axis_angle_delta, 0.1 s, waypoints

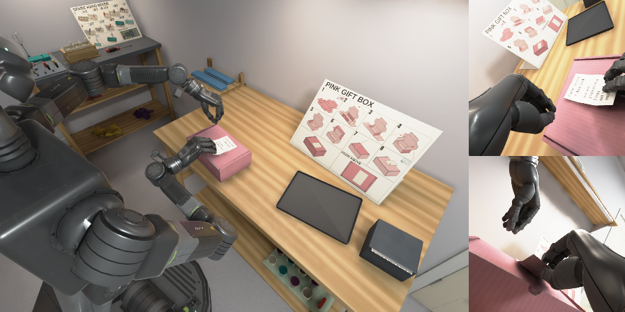R 479 -22 920, 83 -30 -46, 44 -15 89, 0, tips 15 42 124, 21 53 125, 4 52 126, -12 48 120, -28 49 110. L 580 36 959, 1 -13 -99, -49 86 -12, 0, tips 15 -42 123, 22 -52 126, 4 -50 125, -12 -51 122, -27 -53 109. Base. Camera 12 -473 1530, 56 41 -72, 58 -81 0

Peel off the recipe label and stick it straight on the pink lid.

right position: -0.2 0.0 -0.4; rotation: -0.34 0.58 0.74 0.1; thumb: -0.1 1.2 -0.5; index: -0.1 -0.8 -0.3; middle: 0.1 -0.5 -0.2
left position: 0.0 -1.2 -0.4; rotation: 0.13 -0.64 0.76 0.6; thumb: 0.0 -0.3 -0.1; index: 0.0 0.3 -0.1; middle: 0.0 0.1 0.0; ring: 0.0 0.0 0.0; little: 0.0 0.0 0.0
base: 0.0 0.0 0.0
